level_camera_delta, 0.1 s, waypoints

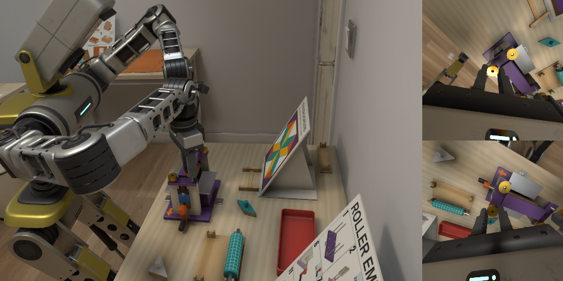R -96 493 741, 0 100 0, -43 0 90, 24. L -117 494 897, 0 100 0, 44 0 -90, 24. Base. Camera 1456, -4 49 87, 100 8 0

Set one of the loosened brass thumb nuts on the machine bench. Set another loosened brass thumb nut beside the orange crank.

R491501472500539500476 L504501520500538500476 B499500500
